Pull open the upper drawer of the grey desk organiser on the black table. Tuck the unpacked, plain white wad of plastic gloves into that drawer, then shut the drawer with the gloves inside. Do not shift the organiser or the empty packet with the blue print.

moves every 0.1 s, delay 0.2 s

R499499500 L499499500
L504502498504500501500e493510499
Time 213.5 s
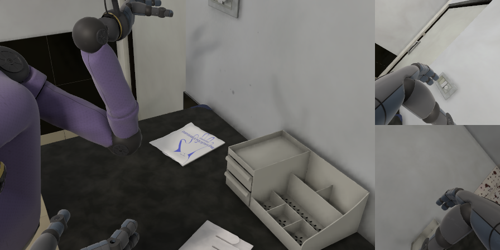C531 R470595341538506592592490463083t517489604i526592607m507592607e388654289 L484562481595502532532507405083t517511604i526408607m507408607e459637457

L512507494511500502500e483522498
L521514489518500504500e473531507
L528520485524500507500e466532523
L530523484527501508500e465526533
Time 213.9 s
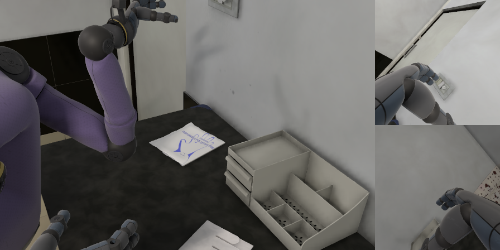C531 R470596341538506592592491463083t517489604i526592607m507592607e388654289 L489566478595500532531523408083t517511604i526408607m507408607e453645458

L529524484527502509500e468517535
L528523483527503510500e473509535
L526523484527503510500e477503534
L524523484527504511500e481499533
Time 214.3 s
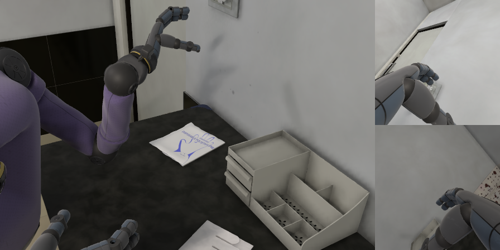C531 R470595341538506592592490463083t517489604i526592607m507592607e388654289 L501575471595500531525558422083t517511604i526408607m507408607e442653469

L522523485526505511500e484494532
L520523485526506511500e487490532
L518522486526506511500e490487531
L517522486526506511500e492484530
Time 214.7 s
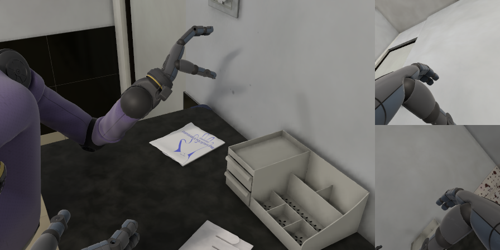C531 R470596341538506592592491463083t517489604i526592607m507592607e387654289 L513587463597505525507589456083t517511604i526408607m507408607e431651487

L516521486526507510500e494480529
L514521486526508510500
L512521487526508510500
L510520488526508509500
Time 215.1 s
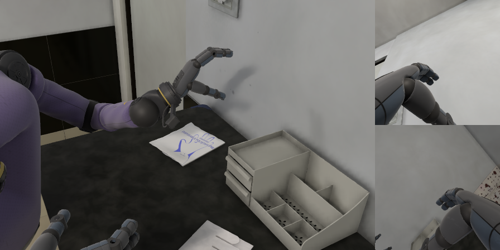C531 R470595341538506592592490463083t517489604i526592607m507592607e388654289 L521597457598511519490599495083t517511604i526408607m507408607e428643500

L510519489526508509500
L508519488527508508500
L507519489527509507500e505468517
L506518489527509507500
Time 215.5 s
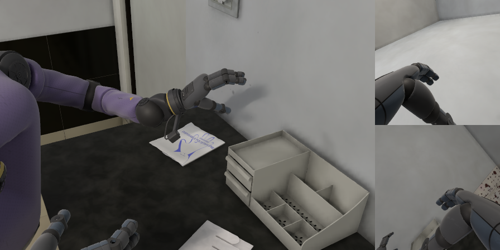C531 R470596342538506592592490463083t517489604i526592607m507592607e388654289 L526607451598518513479591536083t517511604i526408607m507408607e428632510

L504518490527508507500
L503518490526508506500
L502517490527509505500
L501516491527509505500
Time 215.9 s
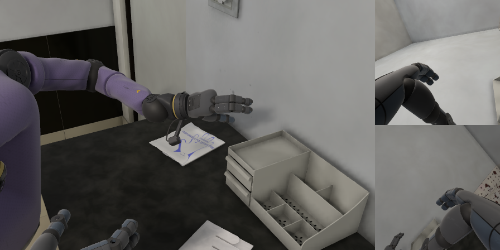C531 R470596342538506592592491463083t517489604i526592607m507592607e387654289 L529616446597523509477566572083t517511604i526408607m507408607e431619515

L500515492527508504500
L500515492528507503500
L499515492528507503500
L498514492528506503500
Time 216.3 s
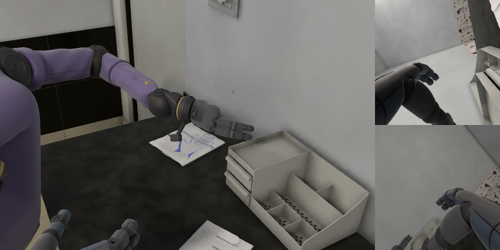C531 R470596342538506592592491463083t517489604i526592607m507592607e387654289 L530624442596525508484529595083t517511604i526408607m507408607e435609516

L497514493529505502500
L496513494529504502500
L496513495529503503500
L495513495529503503500
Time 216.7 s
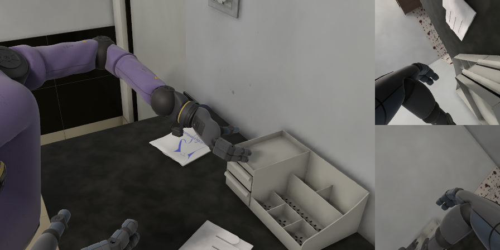C531 R470596342538506592592490463083t517489604i526592607m507592607e387654289 L529631440596525512491486599083t517511604i526408607m507408607e440603514

L495512495529502502500
L494511496529501502500
L494511497529500503500
L494510498529498503500
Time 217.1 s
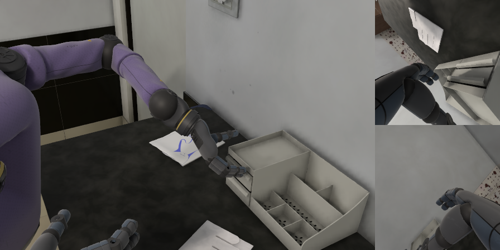C531 R470596342538506592592491463083t517489604i526592607m507592607e387654289 L527637439596522519496444583083t517511604i526408607m507408607e446602509

L494510498529497503500
L494509498529496503500
L493508499528495504500
L493508500528494505500
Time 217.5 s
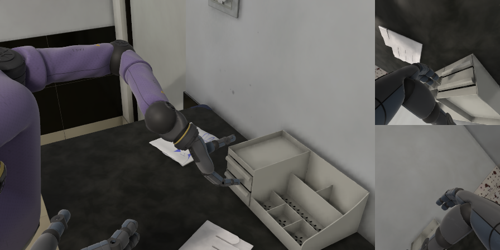C531 R470596341538506592592491463083t517489604i526592607m507592607e387654289 L525642438594515531497414551083t517511604i526408607m507408607e455603499

L493507501528493505500
L493505501524493504500
L494504501519494503500e514499474
L497501501512496502500e510496482
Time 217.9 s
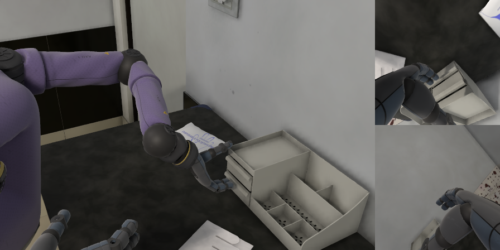C531 R470596341538506592592491463083t517489604i526592607m507592607e387654289 L522646439590506543501401512083t517511604i526408607m507408607e463605487

L498499500
L499499500500499500500
L499499500
hold
